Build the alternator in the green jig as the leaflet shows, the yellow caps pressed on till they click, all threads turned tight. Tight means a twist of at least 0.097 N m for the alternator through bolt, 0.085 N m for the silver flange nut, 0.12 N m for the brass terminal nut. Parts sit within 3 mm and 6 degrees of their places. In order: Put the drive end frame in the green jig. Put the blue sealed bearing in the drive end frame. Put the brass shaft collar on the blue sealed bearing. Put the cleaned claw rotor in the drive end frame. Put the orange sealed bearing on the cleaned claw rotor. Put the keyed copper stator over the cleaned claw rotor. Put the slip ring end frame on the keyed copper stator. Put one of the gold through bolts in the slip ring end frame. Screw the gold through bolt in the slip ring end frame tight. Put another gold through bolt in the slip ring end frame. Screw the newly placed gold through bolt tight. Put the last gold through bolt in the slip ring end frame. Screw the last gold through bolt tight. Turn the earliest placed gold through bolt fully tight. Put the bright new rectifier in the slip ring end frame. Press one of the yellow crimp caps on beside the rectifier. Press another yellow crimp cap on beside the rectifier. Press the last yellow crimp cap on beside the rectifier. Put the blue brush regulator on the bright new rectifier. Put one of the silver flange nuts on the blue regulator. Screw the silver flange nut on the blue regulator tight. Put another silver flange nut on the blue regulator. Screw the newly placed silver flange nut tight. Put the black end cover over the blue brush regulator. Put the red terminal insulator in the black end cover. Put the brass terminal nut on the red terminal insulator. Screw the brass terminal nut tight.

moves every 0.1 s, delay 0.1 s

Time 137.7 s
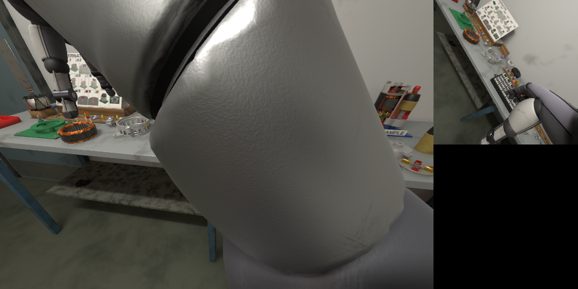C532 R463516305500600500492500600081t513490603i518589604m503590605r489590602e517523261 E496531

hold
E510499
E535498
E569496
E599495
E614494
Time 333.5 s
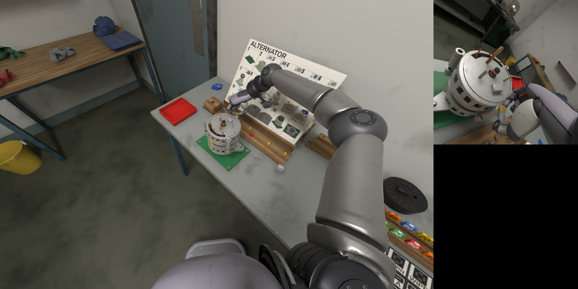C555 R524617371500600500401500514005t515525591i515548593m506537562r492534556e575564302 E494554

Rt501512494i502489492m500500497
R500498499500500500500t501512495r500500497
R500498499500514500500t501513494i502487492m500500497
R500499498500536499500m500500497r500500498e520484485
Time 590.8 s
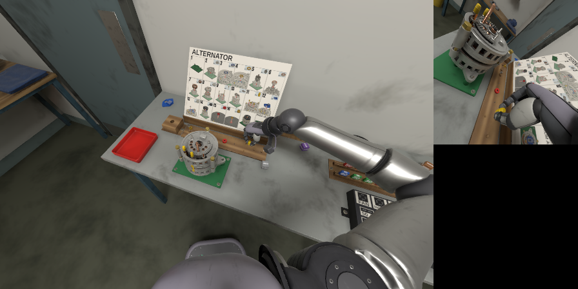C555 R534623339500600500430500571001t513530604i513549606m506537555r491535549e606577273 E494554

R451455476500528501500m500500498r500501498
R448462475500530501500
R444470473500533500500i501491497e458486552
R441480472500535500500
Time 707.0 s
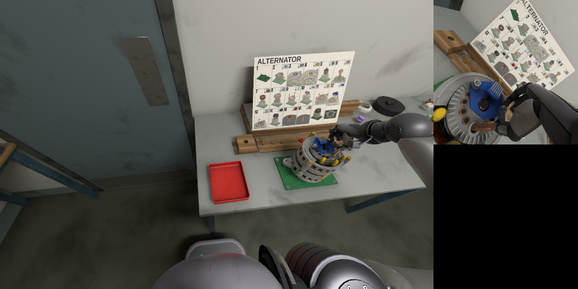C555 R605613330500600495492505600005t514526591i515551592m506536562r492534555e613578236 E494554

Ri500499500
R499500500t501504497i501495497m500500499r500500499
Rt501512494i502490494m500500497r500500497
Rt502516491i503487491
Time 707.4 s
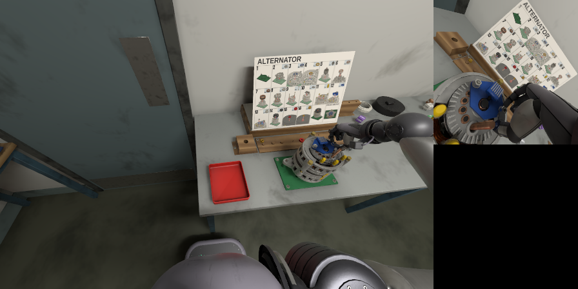C555 R605613330500600495490505599004t515526590i515549591m506537562r492534555e613578236 E494554

R499499499500512500500t502515493i503487492m500500497
R499499499499532500500t502516492i503486491m500500497r500500498
R499499499499552500500r500500498
R499500499500564500500i503485491m500500497r500500498
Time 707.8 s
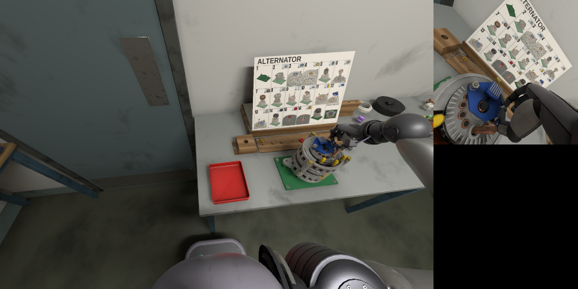C555 R605613330499600494508506600003t515527590i515549591m506537558r492534552e613578236 E494554

R499500499501568499500r500500498
R498500499501570499500
R498499500501545499500t501508496i501492496
R498500501501501500500t500500499i499500500m500500501r500500501
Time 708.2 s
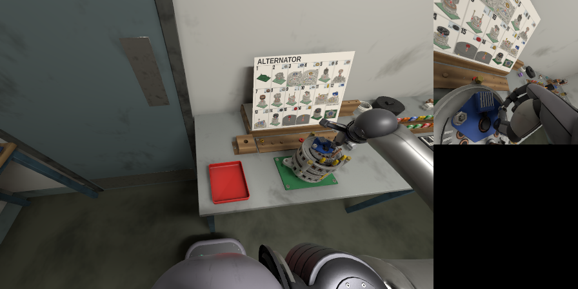C555 R606613330496600496573506568003t515527590i516549591m506537555r492534549e613577242 E494554

R498500501500459500500t500498500i500501500
R498500500500433500500t500497500i500503500
R499499500500425500500t500497500i500504500
R500499500501423500500
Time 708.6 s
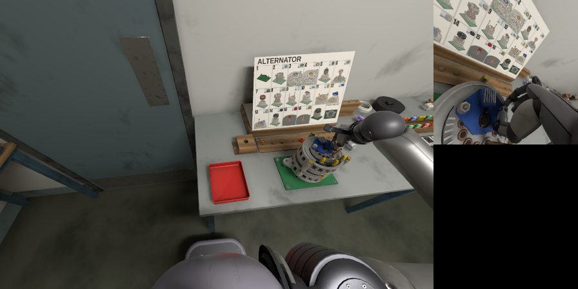C555 R605614330497600494542506591006t514525590i515551592m506537556r492534550e613577239 E494554

R500498502502434500500t500505500i499500500m499500506r500500505
R499498502502456500500t500505500i499500500
hold
Rt500499500i500499500
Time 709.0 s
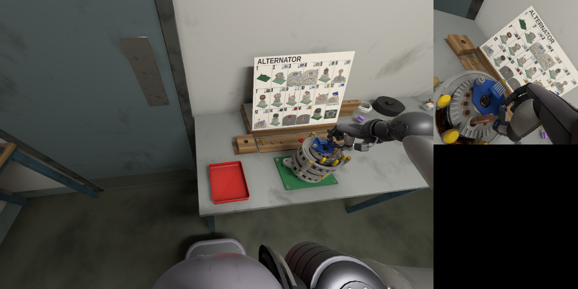C555 R605613330501600495476505597005t514527591i515553592m505536561r492534555e613579237 E494554

Rt500504498i501494498m500500499r500500499
Rt501510495i502489495m500500497r500500497
Rt502515492i503486491
Ri503488493m500500497
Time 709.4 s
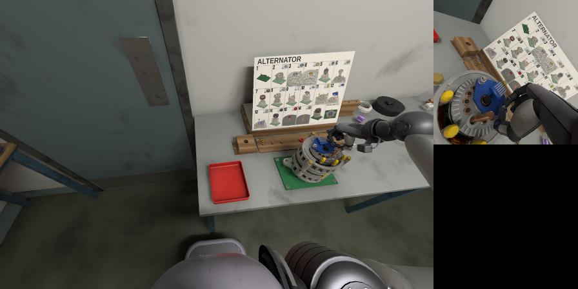C555 R605613330501600495473505596003t514527590i515550591m505536560r492534553e613579237 E494554

R499499500500511500500t502515492i503487492m500500497r500500498
R500500500500533500500t501511495i502490495r500500498
R500500500499555500500t500506497i501494497m500500497r500500498
R499500500500570499500t501507497r500500498
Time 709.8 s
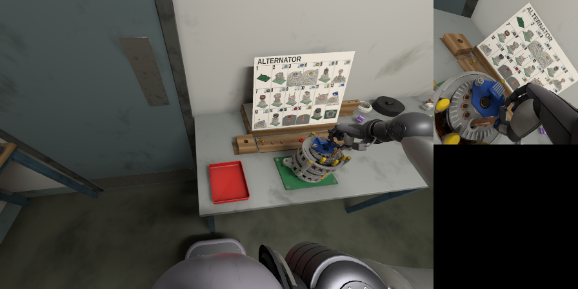C555 R605613330500600495491505599003t515528590i515550591m505536557r492534551e613579237 E494554

R499500500500576500500t501508496i502492496m500500498r500500498
R499499500501579500500t501510495i502490495m500501498r500501498
R499499500502562500500t501506497i501494497m500500499r500500499
R499499501501517499500t500501500i499499500m500500501r500500501
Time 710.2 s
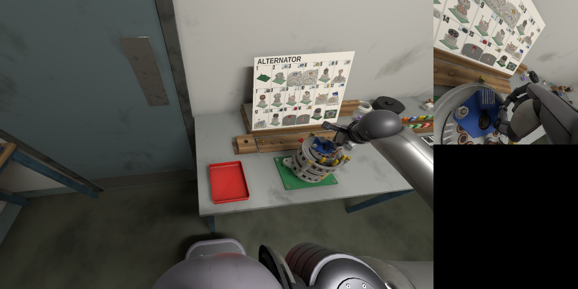C555 R605613330495600495567507574003t514528590i516550591m505537554r492535549e613577241 E494554

R499499501500470499500t500499500i499501500
R499500500499437500500t500498500i499503500e500504469
R500500500500425500500t500498500i499504500
R500500500501423500500t500498500i500503500
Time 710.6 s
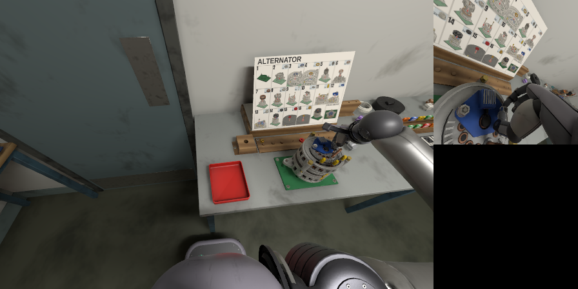C555 R605614330497600494546507588005t514526590i515551591m505537555r492534550e614577240 E494554

R499498502502430500500t500505500i500496501m500500507r500499506
R499498502502452500500t500505500i500496501
R498498502502474500500t500504500i500495500
Rt500500499i500499499
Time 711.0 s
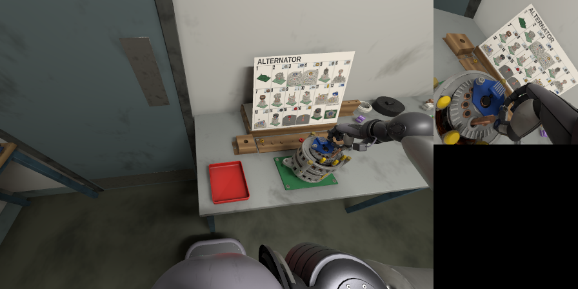C555 R605614330501600495478505597004t514527591i515551592m505536561r492533555e613578237 E494554

R499499500t501507496i502493496m500500499r500501499
Rt502513492i503488492m500500497r500500497
R499499500500507500500
R499499500499528500500t500508496i500493496m500500497r500500498
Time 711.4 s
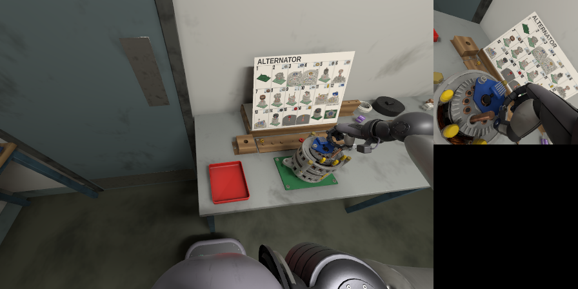C555 R605614330501600496473505596003t515528590i517549591m505536560r492534554e613578237 E494554

R499499499499551500500m500500497r500500498
R499499499499568500500t501508496i499492496r500500498
R499499500501576500500t502510495i502490495m500500497r500500498
R499499500501578500500t502511494i502489494r500500498
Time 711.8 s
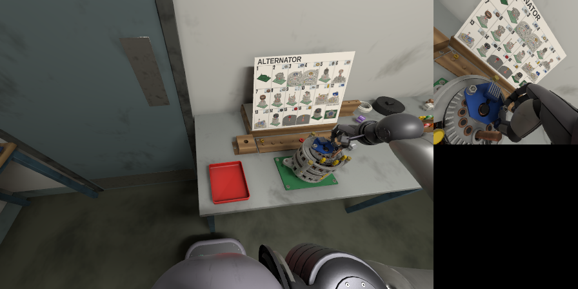C555 R605614330498600493526507596003t514528590i515550591m505536557r492534551e613578236 E494554

R499499500502568499500t501509496i501491496
R499499501501526499500t500503499i500497499m500500501r500500501
R499499501501479499500t500499500i500501500
R499499501500442500500t500498500i500503500
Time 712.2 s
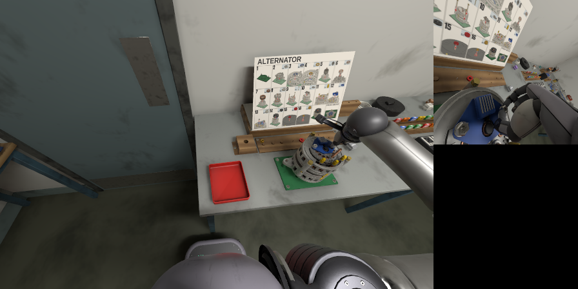C555 R605614330496600497576505565003t514527590i515550592m505536555r492534550e614576244 E494554

R500499500500427500500t500497500i499504500
R500499500500423500500
R499499501501427500500i500502500m500500501r500500501
R499498502502447500500m500500504r500500502
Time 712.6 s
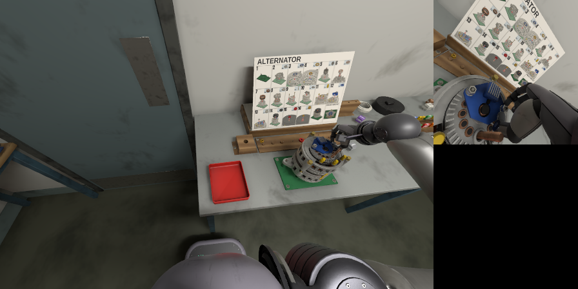C555 R605614330499600493509507599008t514525590i515553592m505536556r492534551e613578237 E494554

R499498502502470500500i500501500m500500505r500500503
Rr500500503
Rm500500503
hold
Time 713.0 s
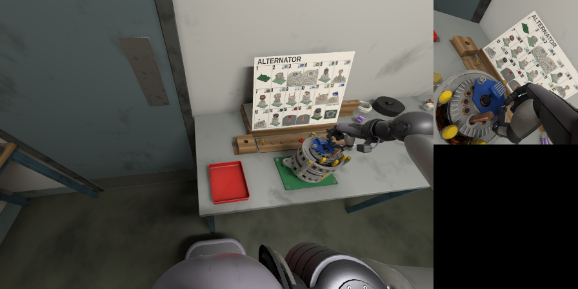C555 R605613330501600495473505596009t514524591i515555592m505536561r492534555e613578237 E494554

hold
R498500500500495500500
R498500499500490500500t500504500i500496500
R498500499500490500500t500505500i500495500
hold
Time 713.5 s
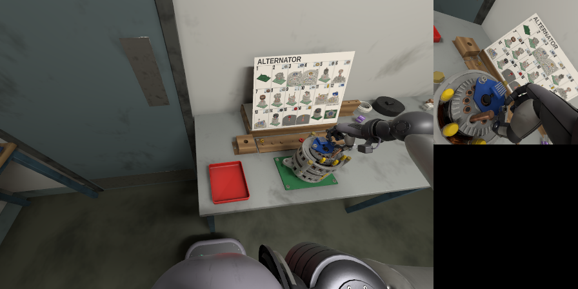C555 R605614330501600495469505595008t514525591i515554592m505536562r492534555e613578238 E494554

R498499500t501498500i501495500
Rt501500499i501497499
Rt501506496i502492495m500500498r500500499
Rt501513493i502488492m500500497r500500497
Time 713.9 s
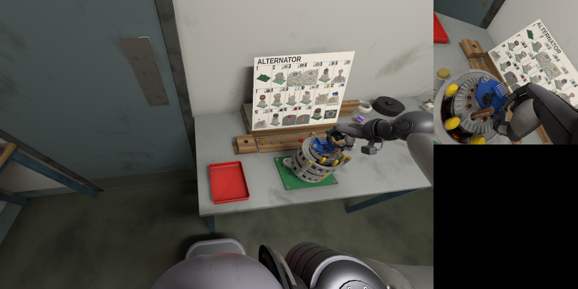C555 R605614330502600496464505593004t515526591i515550592m505536562r492534555e613578238 E494554

Rt501514492i502486491
R499499500500503500500t502515493i502485491m500500497
R498499499500520499500m500500497r500500498
R499499499500539499500t503515492r500500498
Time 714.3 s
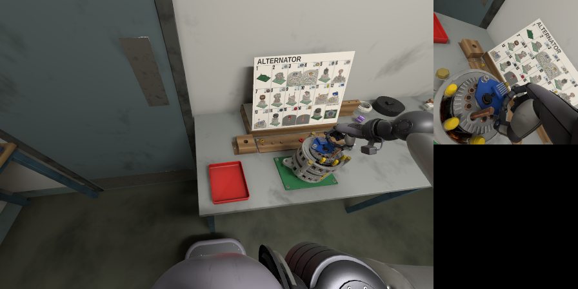C555 R605614330501600495465505593003t514527590i517549591m505536559r492534552e613578238 E494554

R500500499500555500500t502511494i502488493m500500497r500500498
R500500499500561500500t502512494r500500498
R499500499500564500500t502514493i502486491m500500497r500500498
R498498500501564500500t502514493i498487491r500501498
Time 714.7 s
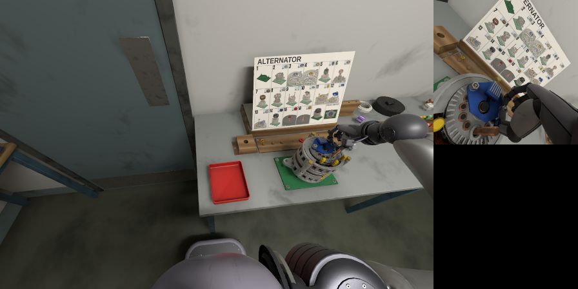C555 R605614330499600494513506599001t514528590i520547591m505536556r492534550e613578236 E494554

R499498501501565500500t504513493m500501498
R501498500502557499500t503511495i500488493
R502498500501520499500t502504498i501496498m500500501
R501498499501477500500t500499500i501500500r500499501
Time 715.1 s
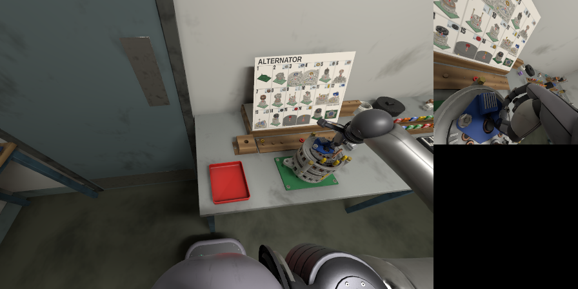C555 R605614330496600496574506567000t513529590i517547591m505537553r492535548e614576243 E494554

R500499499500442501500t500498500i501502500e501502467
R500499499500426501500t500497499i501504499
R500499499501422500500t499496500i501504499
R499498501502425500500t501503501i499502500m500500508r500500506
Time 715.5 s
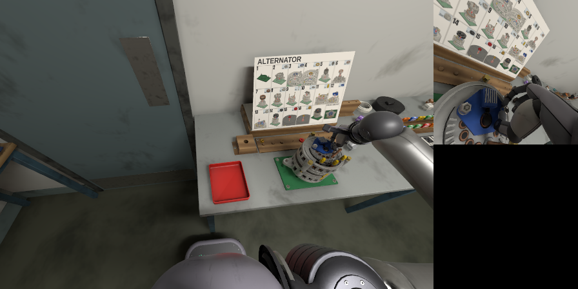C555 R605614330497600493543507590004t514527590i518550592m505537554r492534549e613577238 E494554

R499497502503444500500i496501501
Rt501504501
Rt500499500
Rt500505497i500494497m500500499
